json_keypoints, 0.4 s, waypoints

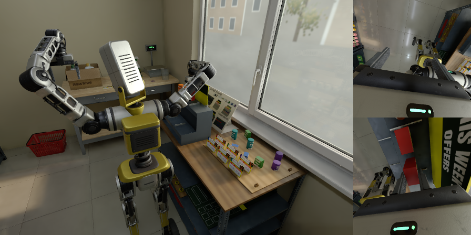R 336 -518 359, 0 0 -100, -4 -100 0, 29. L 272 298 584, 0 0 -100, 0 -100 0, 110. Base. Camera -873 173 874, 80 -37 -48, -42 -91 0
{"right": {"points": [335.6, -518.1, 479.4, 337.0, -493.1, 359.5, 335.0, -542.3, 359.3]}, "left": {"points": [271.5, 298.3, 704.0, 271.5, 233.3, 584.0, 271.5, 363.3, 584.0]}, "base": [0.0, 0.0, 0.000]}

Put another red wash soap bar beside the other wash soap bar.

{"right": {"points": [337.7, -518.1, 463.3, 338.5, -498.9, 343.3, 337.1, -537.4, 343.3]}, "left": {"points": [271.5, 298.4, 704.0, 271.5, 233.4, 584.0, 271.5, 363.4, 584.0]}, "base": [-0.2, 0.0, 0.000]}
